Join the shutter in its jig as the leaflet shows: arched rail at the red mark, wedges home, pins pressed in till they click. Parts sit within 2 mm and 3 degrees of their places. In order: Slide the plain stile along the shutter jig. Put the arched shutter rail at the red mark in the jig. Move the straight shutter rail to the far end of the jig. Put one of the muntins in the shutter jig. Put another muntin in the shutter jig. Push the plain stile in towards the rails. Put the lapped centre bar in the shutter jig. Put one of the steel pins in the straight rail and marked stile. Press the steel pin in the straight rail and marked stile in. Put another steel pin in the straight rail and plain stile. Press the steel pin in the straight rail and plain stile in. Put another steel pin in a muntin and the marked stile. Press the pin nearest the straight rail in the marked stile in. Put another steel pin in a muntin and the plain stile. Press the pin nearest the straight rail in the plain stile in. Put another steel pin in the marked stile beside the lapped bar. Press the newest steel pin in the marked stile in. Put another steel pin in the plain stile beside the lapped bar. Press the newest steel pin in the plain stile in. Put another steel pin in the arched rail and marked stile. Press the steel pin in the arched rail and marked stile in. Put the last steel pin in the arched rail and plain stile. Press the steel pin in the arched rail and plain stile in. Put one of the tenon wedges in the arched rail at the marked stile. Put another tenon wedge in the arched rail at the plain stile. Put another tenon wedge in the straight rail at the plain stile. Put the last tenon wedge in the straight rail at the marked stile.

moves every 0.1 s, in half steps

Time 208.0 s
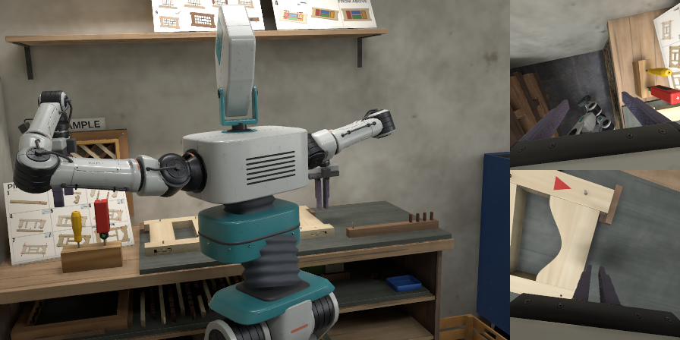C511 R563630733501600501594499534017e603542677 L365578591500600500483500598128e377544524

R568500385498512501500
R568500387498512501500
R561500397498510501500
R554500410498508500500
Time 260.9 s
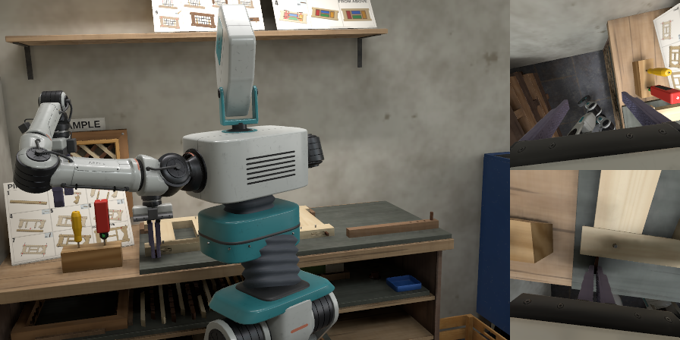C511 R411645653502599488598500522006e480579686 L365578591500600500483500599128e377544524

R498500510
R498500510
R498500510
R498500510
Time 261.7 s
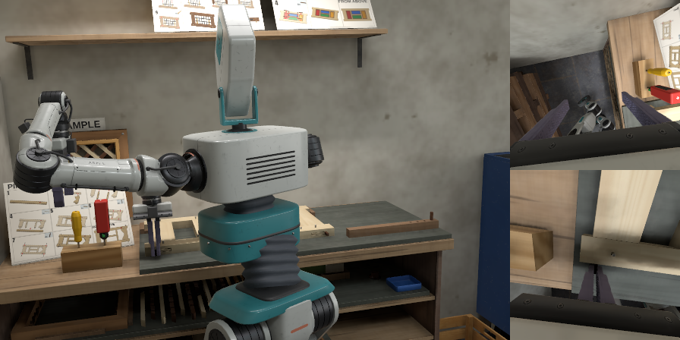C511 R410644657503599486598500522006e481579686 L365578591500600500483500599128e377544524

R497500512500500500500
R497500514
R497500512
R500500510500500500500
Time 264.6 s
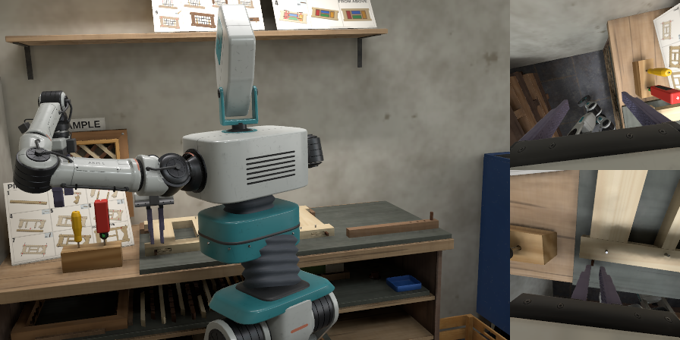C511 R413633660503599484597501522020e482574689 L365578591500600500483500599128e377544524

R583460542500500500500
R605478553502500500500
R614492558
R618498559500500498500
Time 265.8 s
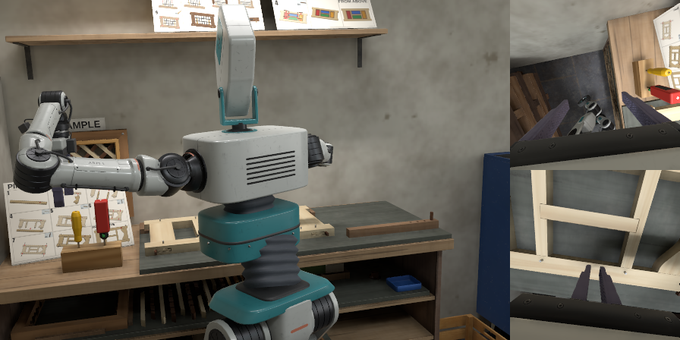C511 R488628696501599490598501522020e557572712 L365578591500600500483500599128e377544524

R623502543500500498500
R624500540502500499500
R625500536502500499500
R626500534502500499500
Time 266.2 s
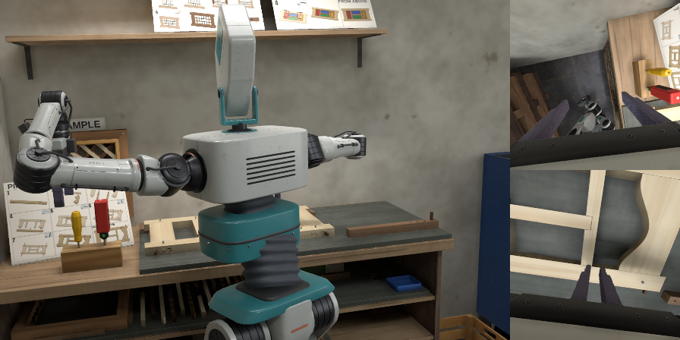C511 R515629705501600491598501522020e585563699 L365578591500600500483500599128e377544524

R627500530502500499500
R627500526502500499500
R628500522
R629500520502500500500e554452402
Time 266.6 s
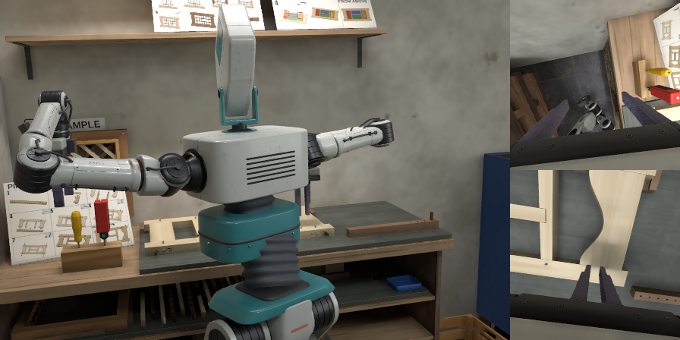C511 R543629710501600492598500522020e604550678 L365578591500600500483500598128e377544524

R630500516e540460407
R629500512502500499500
R630500508502500499500
R628498506504500499500
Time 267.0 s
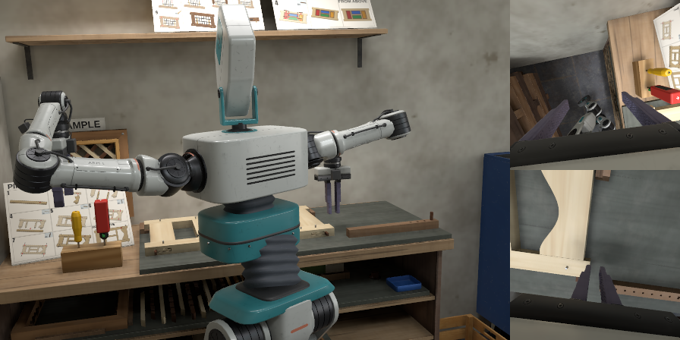C511 R572629713500600494598501522020e611541658 L365578591500600500483500598128e377544524

R629498504e511484435
R629500504502498499500e508496447
R629500504
R629500504502500499500
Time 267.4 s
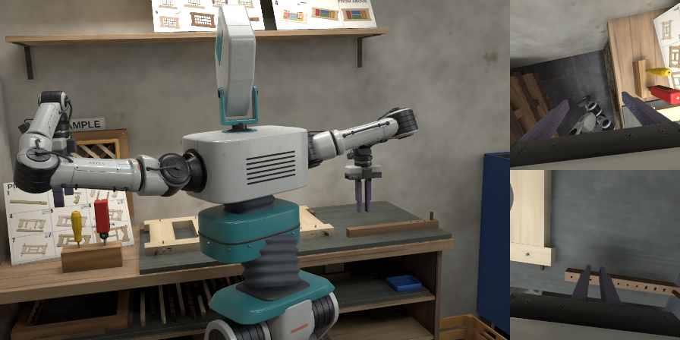C511 R601629713500600496597501522020e613539646 L365578591500600500483500599128e377544524

R629500502
R629500502502500499500e505516489
R629500504504500499500
R629500504
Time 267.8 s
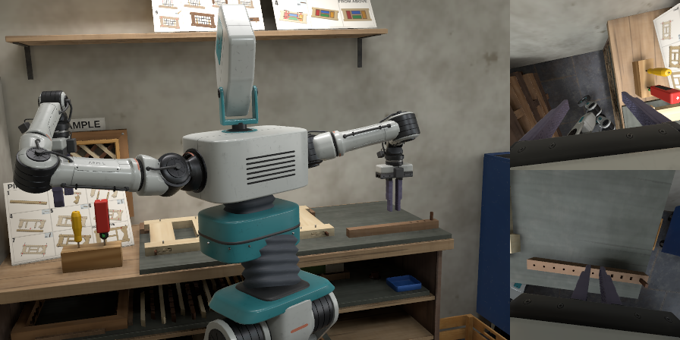C511 R629629714500600498598501522020e613542644 L365578591500600500483500599128e377544524

R627500503
R615500502502500499500
R602500503
R583502503
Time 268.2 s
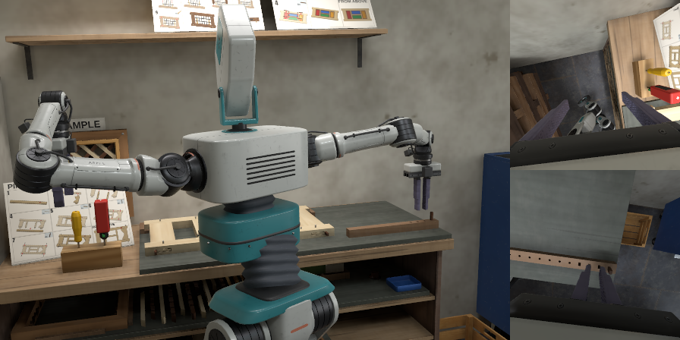C511 R654629714499600499598501521020e613547651 L365578591500600500483500599128e377544524

R563504504500498498500
R542504504
R524502504
R510500502500500498500
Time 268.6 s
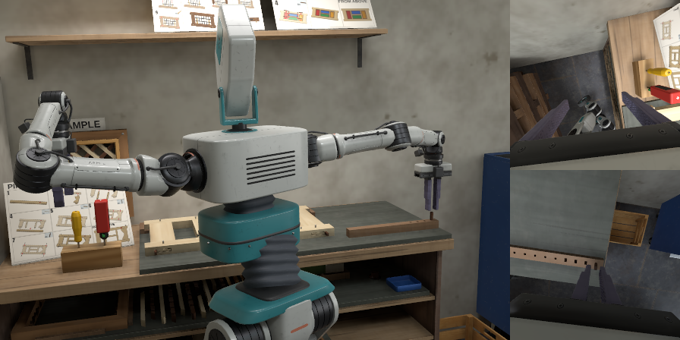C511 R662629714500600500597501522020e612551659 L365578591500600500483500598128e377544524

hold
hold
hold
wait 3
R501502502
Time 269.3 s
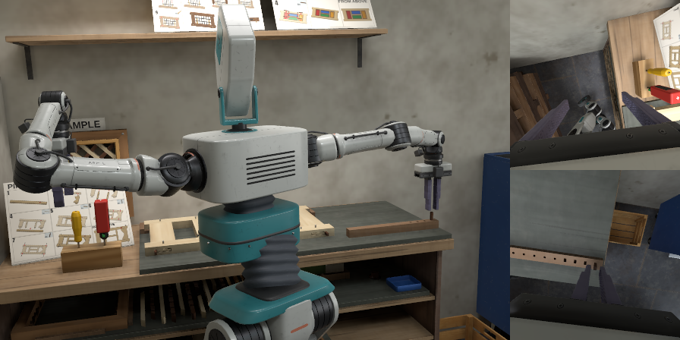C511 R662629714500600500598500522020e612551659 L365578591500600500483500599128e377544524

hold
hold
hold
R500512502
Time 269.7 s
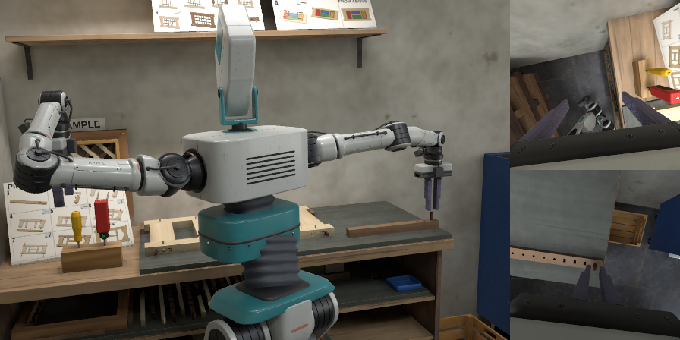C511 R662629715500600500598500522020e612551660 L365578591500600500483500599128e377544524

R499522504
R499524504
R500520502
hold
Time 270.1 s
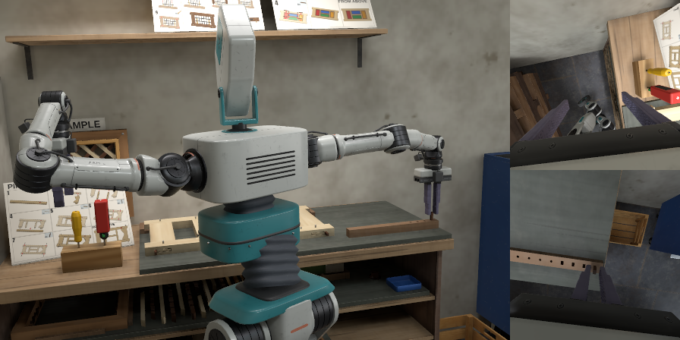C511 R662634715500600500597500522020e612553661 L365578591500600500483500599128e377544524

R500502500
R500500498500500500479
hold
hold
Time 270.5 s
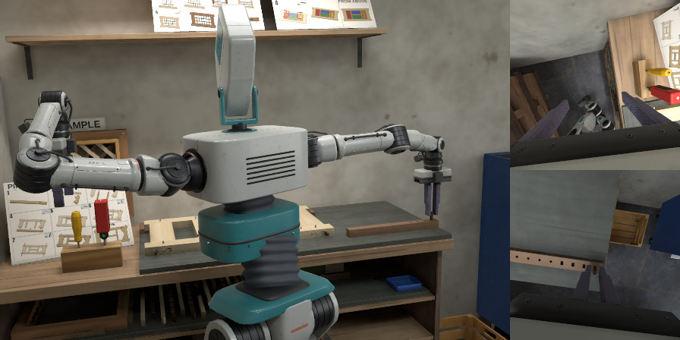C511 R662634715500600500597500522008e612553661 L365578591500600500483500599128e377544524

hold
hold
hold
R500490500
R500476500
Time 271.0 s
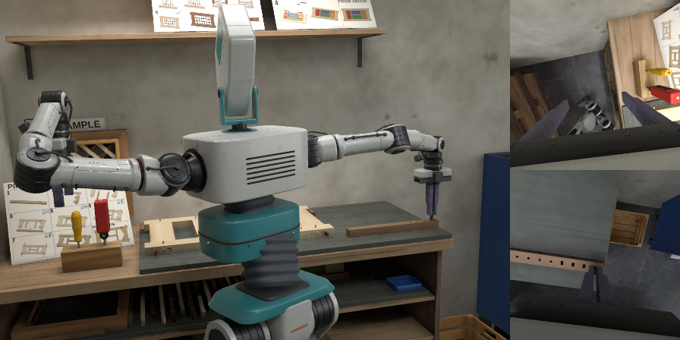C511 R662634715500600500597500522006e612553661 L365578591500600500483500599128e377544524

R500462500
R498454500e501488488
R491462494e504484476
R483476484
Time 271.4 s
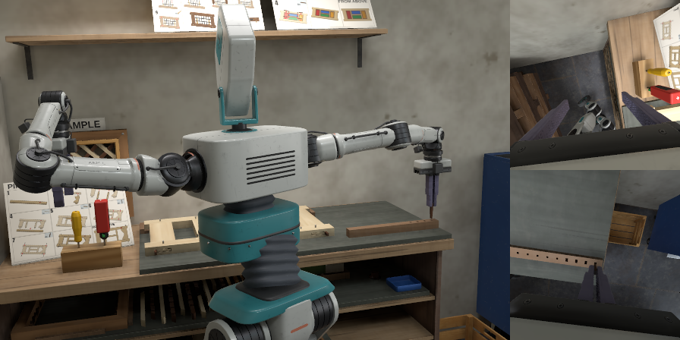C511 R661625714500600500597500522006e612549658 L365578591500600500483500599128e377544524

R470494470
R460508462
R465522467501500502500
R477528484
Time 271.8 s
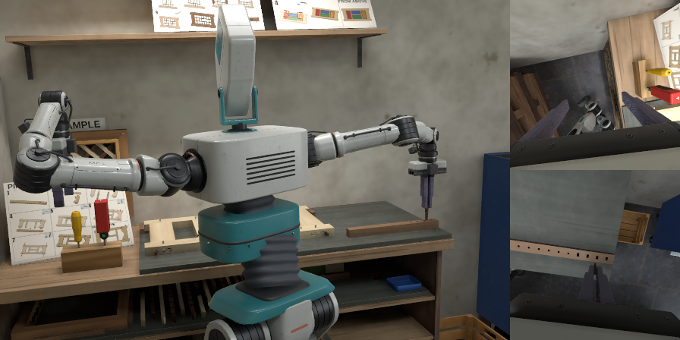C511 R654626707501600500597499522006e614545645 L365578591500600500483500599128e377544524

R484526515507500504500
R486522540514500503500
R487524555521500505500
R487532556529500507500
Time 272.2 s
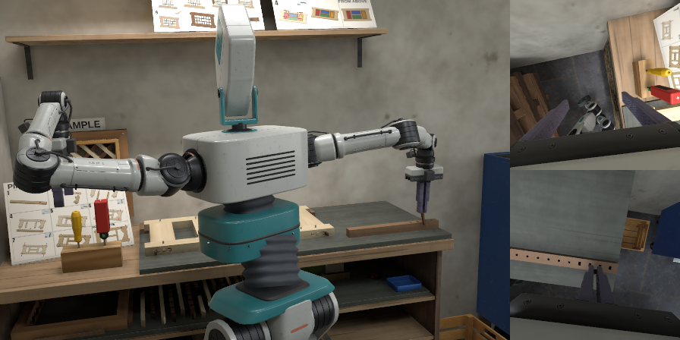C511 R651631713498600509598500522007e614548645 L364578591500600500483500599128e377544524

R491536545530500505500e505540477
R494536534525500506500e504542476
R495528521518500504500
R496520516514500503500
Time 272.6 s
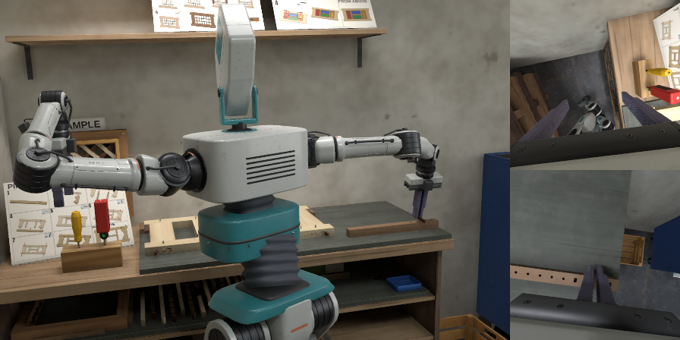C511 R650638720494597525598500522007e615556641 L365578591500600500483500599128e377544524

R498512508
hold
R500508502
hold
hold
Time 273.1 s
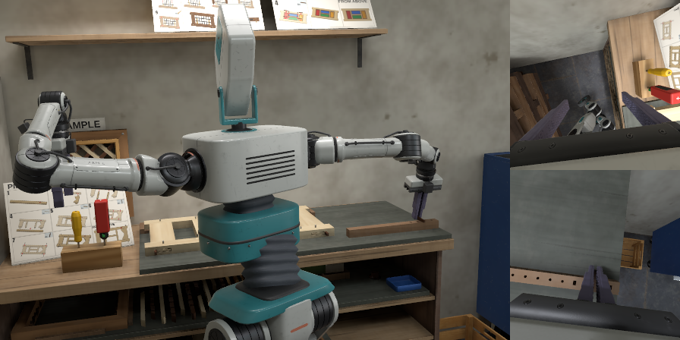C511 R650639721494596528598500522006e615557640 L364578590500600500483500599128e377544524

R497496503
R490486506500502500500
R469476511500506500500
R440470519500510500500
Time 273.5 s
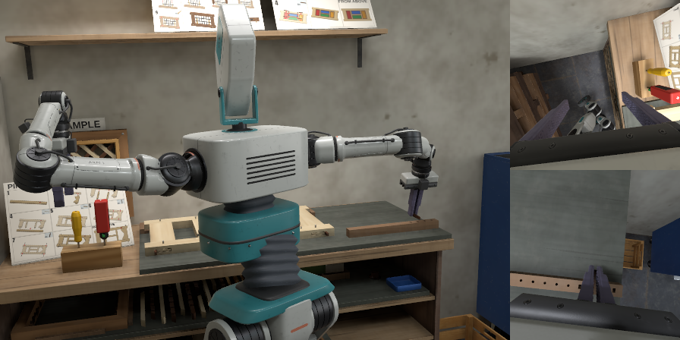C511 R644635723495596529598500519006e615554639 L365578591500600500483500598128e377544524

R415476529498514500500e499466498
R397484537498518501500e496464507
R388488541498520501500e495466519
R384490540498520501500e495472530
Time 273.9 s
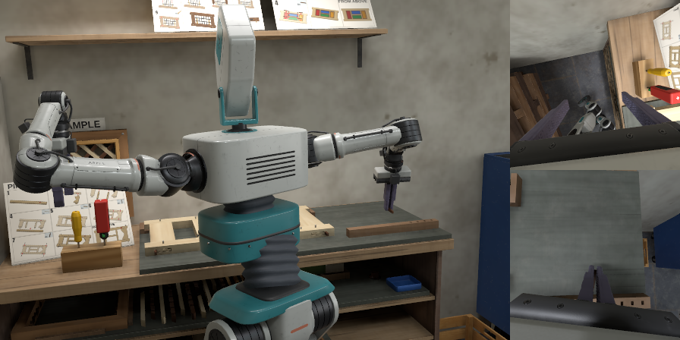C511 R621631732499596528600500505006e614546640 L365578591500600500483500598128e377544524

R384492540500520502500e494480542
R384492540500520502500e492484550
R386490541500520500500e490492559
R386492541500522500500e489504565
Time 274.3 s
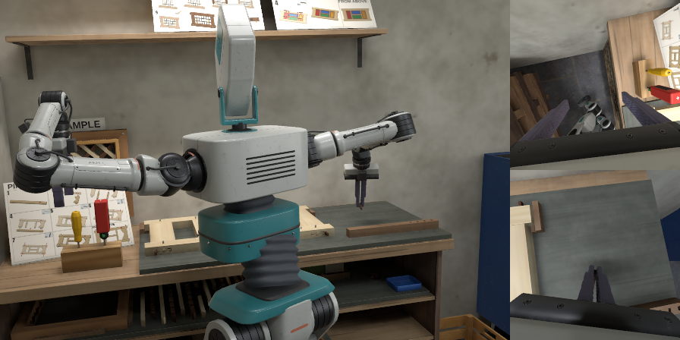C511 R596629740503596527599500490006e613542651 L365578591500600500483500599128e377544524

R386492541500522502500
R388492539500520502500
R399492536500518500500
R410494532502516500500
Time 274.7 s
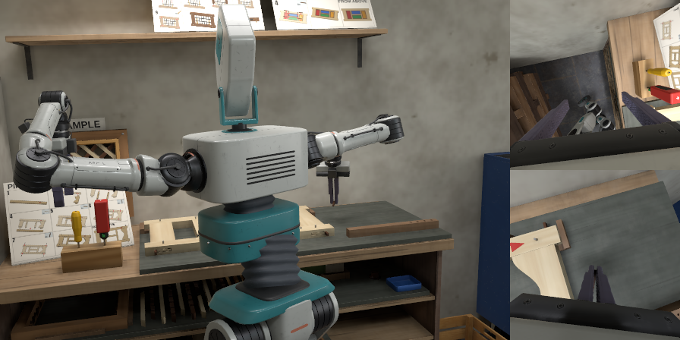C511 R572628749507596526597500476006e608546668 L365578591500600500483500599128e377544524

R429496524502512500500
R444496520500510500500
R464496514
R478498507500504500500
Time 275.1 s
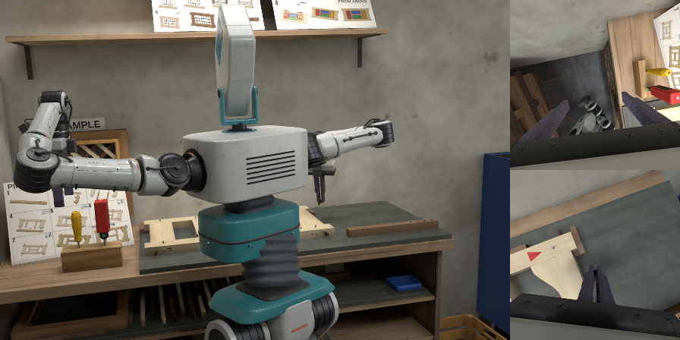C511 R561627753508596526595500469006e604551678 L365578591500600500483500599128e377544524

R489500504
hold
hold
hold
B500500503
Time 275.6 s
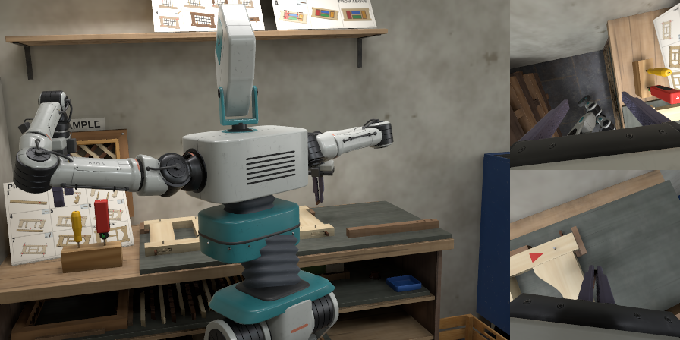C511 R560627753509596526595500469006e603551679 L365578591500600500483500598128e377544524

B500500511
B500500522
B500500533
R498498501 L501500498 B500500544
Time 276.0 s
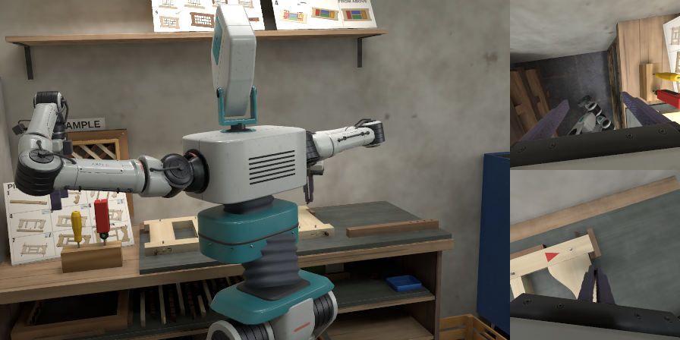C511 R547627757506596526597500476006e598551685 L365578580500600500475500597128e381544517

B500500553
R498500499 L499500497 B500500561
R498500499 B500500567
B500500572
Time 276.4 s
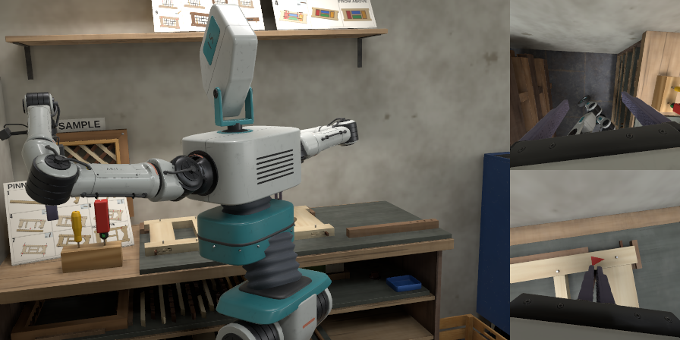C511 R514627764501596527600500496006e578551702 L370578554500600500457500590128e397544497

B500500575
R500500500 B500500577
L501500498 B500500577
B500500574
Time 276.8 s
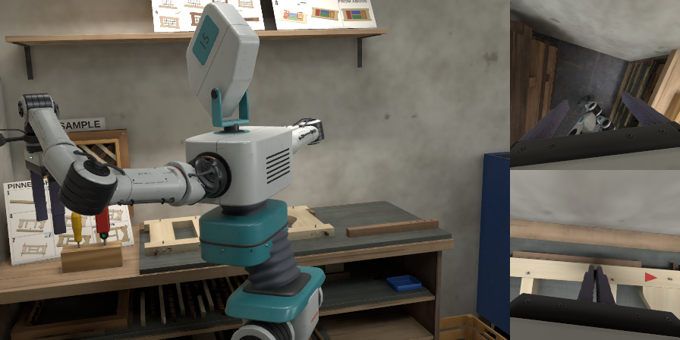C511 R473627763495596527598500519006e550551718 L382578525500600500437500577128e422544476

B500500570
B500500564
B500500557
L500500503 B500500549
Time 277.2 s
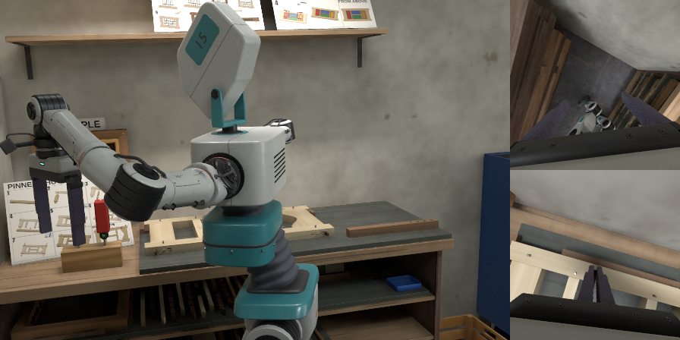C511 R441627755490596525593500537006e523551726 L396578504500600500423499564128e446545463

R501500502 B500500540
B500500529
R503500501 L498500501 B500500517
R504500502
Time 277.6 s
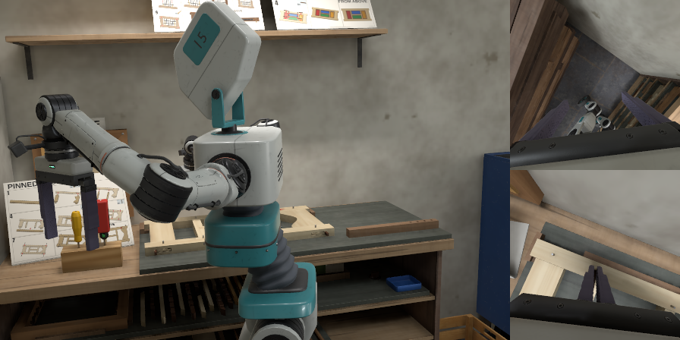C511 R429627750488596525590500544006e511551727 L403578497500600500419500558128e458544458

hold
hold
hold
R499500498
R490502495500502500500
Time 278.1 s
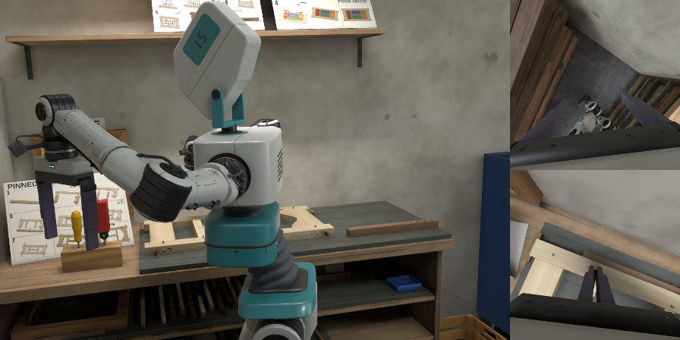C511 R429627750488596524590500544006e511551727 L403578497500600500419500558128e458544459

R476504489500504500500
R457506480500508500500
R436510470500510500500
R415512459502514499500
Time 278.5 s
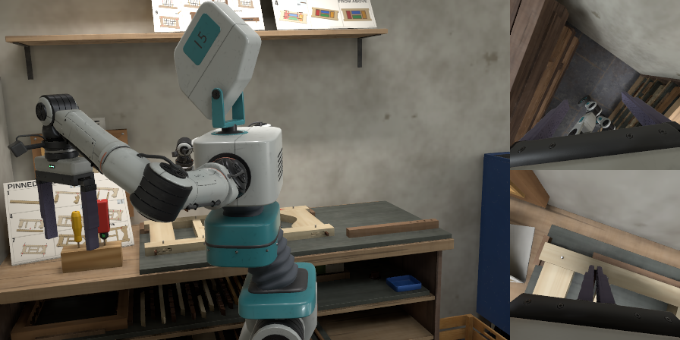C511 R420628746489596525592500539006e502556729 L403578497500600500419500558128e458544459

R402514453503516501500
R403514455503516501500
R415512459501514502500
R431508466501510502500
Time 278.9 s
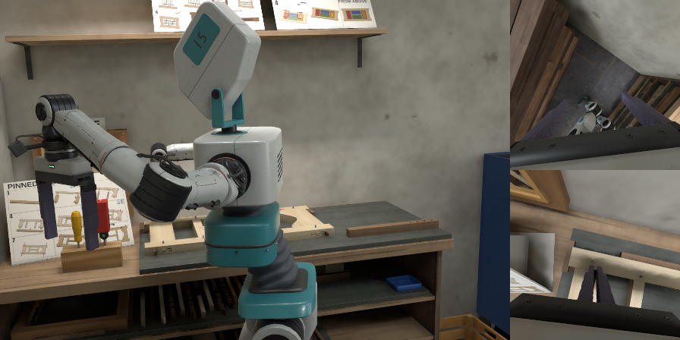C511 R399631736493596527596499528006e479566728 L403578497500600500419500558128e458544459

R446506475501508502500
R464504485
R479502489501502502500
R492502495
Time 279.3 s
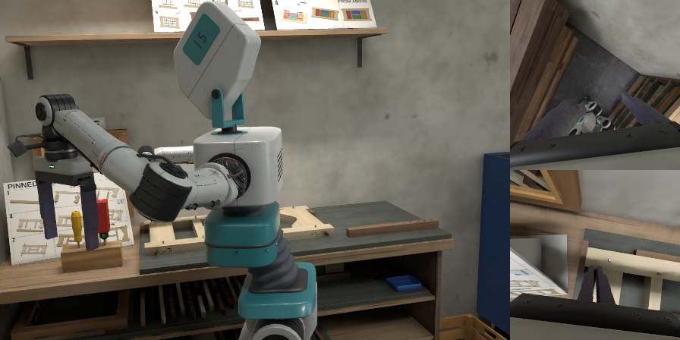C511 R391632732493596528597500524006e470569725 L403578497500600500419500558128e458544459

R497502499
hold
hold
hold
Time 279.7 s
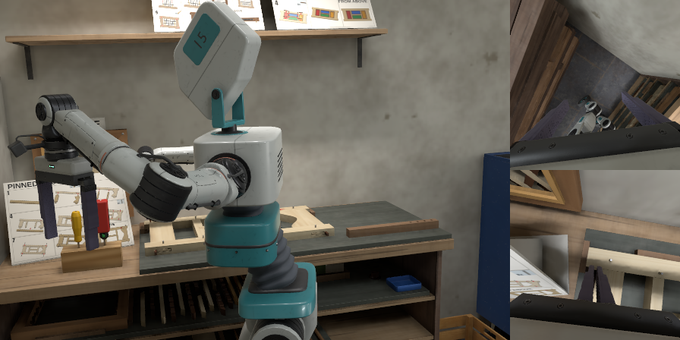C511 R390632732493596528597500524006e469569725 L403578497500600500419500558128e458544459

R499500510
R498500523
R494500539500502500500
R490500559
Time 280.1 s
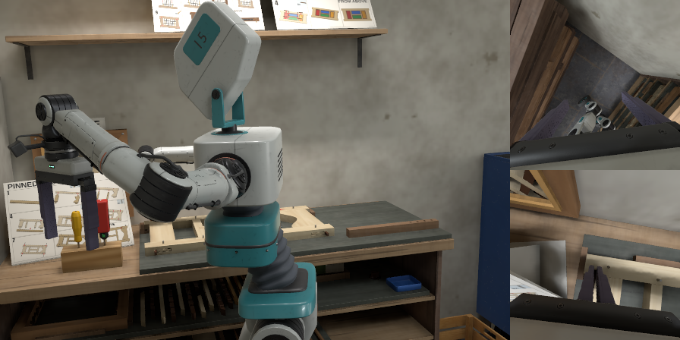C511 R389632738494596527597500523006e469569725 L403578497500600500419500558128e458544459

R488502574
R487504584
R488508578e482496495
R489510566e480494494
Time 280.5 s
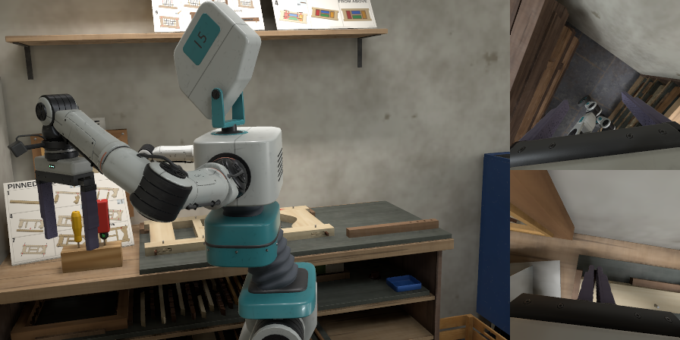C511 R387634755494596527597500523006e466569724 L403578497500600500419500558128e458544458

R492518555
R493526542501502502500
R496536524
R500538507
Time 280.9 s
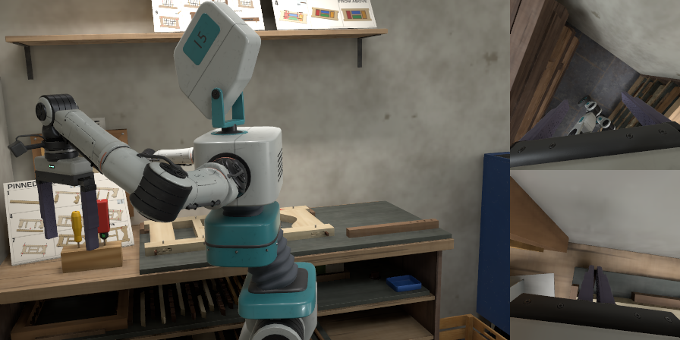C511 R386640763494596527597500522006e462570722 L403578497500600500419500558128e458544458

R500530500
R500518500
R500508500
hold
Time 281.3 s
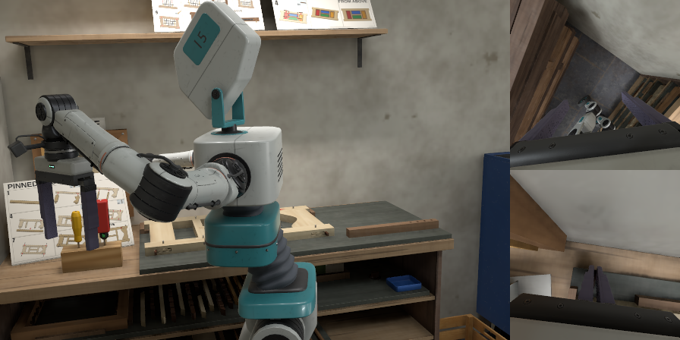C511 R386644763493596528597500522006e461572721 L403578497500600500419500558128e458544458

hold
hold
R500500500
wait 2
R501500497
R501500494
R502500492
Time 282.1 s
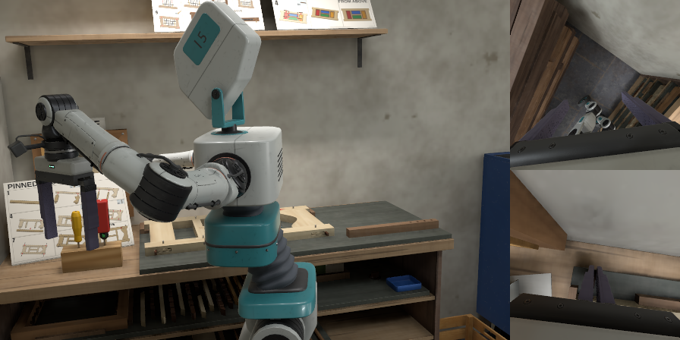C511 R386644762493596528597500522006e462572722 L403578497500600500419500558128e458544458

R502502492
R501502490
R502500489
R503500486
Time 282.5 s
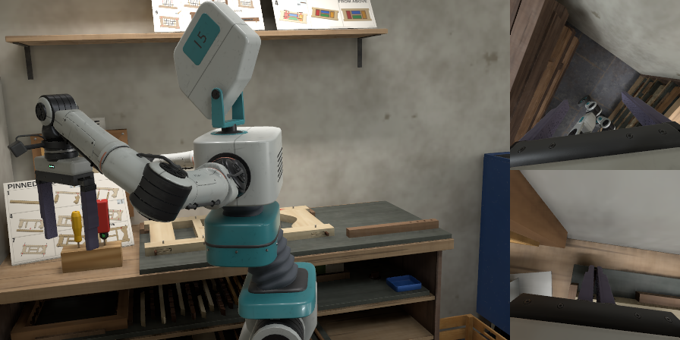C511 R386644761493596529598501522006e463572722 L403578497500600500419500558128e458544459

R504500483
R503502479
R500498500500500500500
R499500498496498498500
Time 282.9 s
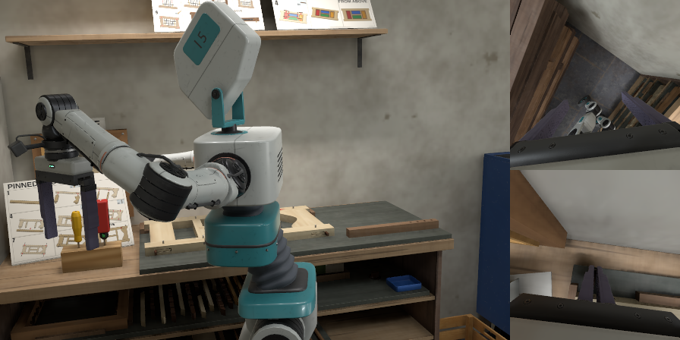C511 R386643761493595530598501522006e464571723 L403578497500600500419500558128e458544459

hold
hold
R500502500
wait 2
R501504497499498498500
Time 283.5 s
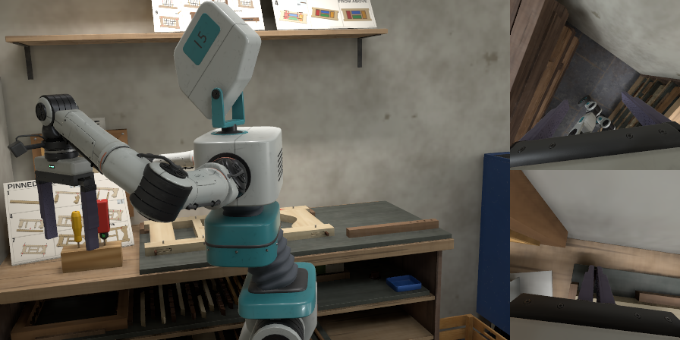C511 R386643760493596528597500522006e463572722 L403578497500600500419500558128e458544458

R501506497
R502508496
R502510496
R502510496
